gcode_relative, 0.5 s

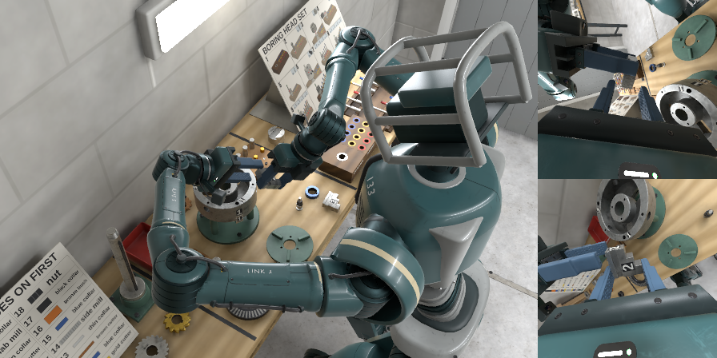R 361 23 250, 46 29 -84, -43 -75 -50, 47. L 408 33 273, -43 -75 -50, 46 29 -84, 42. Base. Camera -70 725 1219, 35 -55 -76, -85 -53 0

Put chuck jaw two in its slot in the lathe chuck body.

T1 G91 G1 X0.0 Y0.0 Z0.0 A0.0 B0.0 C0.0 S37.1
T2 G91 G1 X-13.7 Y-22.1 Z-15.4
